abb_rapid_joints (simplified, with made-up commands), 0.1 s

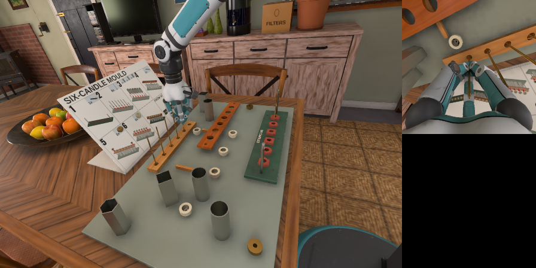R joints -4 67 60 0 53 -22, 749 43 86, 0 0 -100, 90 43 0, 0, tips 0 -8 148, 7 -3 150, 5 7 148, -5 6 151, -8 -2 148. Torso joints 756. Base. Camera 275 525 455, 52 -64 -56, -82 -56 -12
MoveAbsJ [-3.5,67.0,59.6,-0.1,53.2,-22.1], v10, fine, tool0;
g_MoveTo 0.0;
Set_thumb [0.0,-7.6,147.6];
Set_index [7.5,-2.6,149.8];
Set_middle [4.7,6.8,148.3];
Set_ring [-4.9,5.7,150.7];
Set_little [-7.8,-1.8,148.2];
Set_torso [756.0];
Set_base [0.0,0.0,0.0];

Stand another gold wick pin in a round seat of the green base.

MoveAbsJ [-3.5,66.9,59.7,-0.1,53.3,-22.2], v10, fine, tool0;
Set_thumb [0.0,-1.9,144.5];
Set_index [-2.0,0.7,145.6];
Set_middle [0.7,0.7,144.8];
Set_ring [1.9,-2.5,145.7];
Set_little [-1.2,-0.3,143.6];
Set_base [-0.2,-0.2,0.0];
